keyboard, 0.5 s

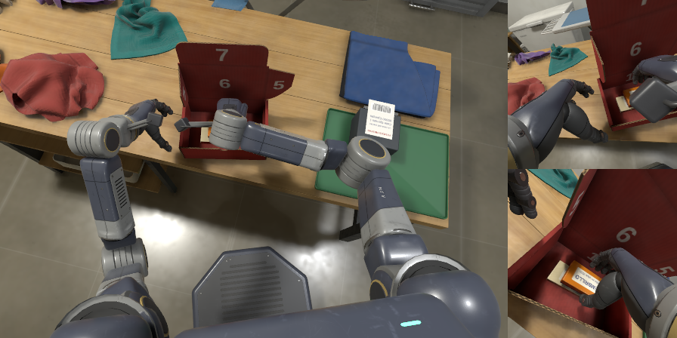R -41 764 387, 0 100 0, 1 0 100, 62, tips 16 8 124, 21 85 126, 4 85 126, -12 86 122, -27 87 109. L -189 706 346, 37 93 1, 14 -4 -99, 88, tips 15 5 124, 24 -98 126, 6 -98 125, -10 -41 66, -22 -39 60. Base. Camera 1610, 4 95 32, 100 -5 0

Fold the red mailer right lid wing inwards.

R> d80 r44 s8 k1 q3 j11 x7 thumb -1 5 0 index 0 -4 0 middle 0 -4 0 ring 0 -4 0 little 0 -3 0 L> d10 r1 w34 e5 x1
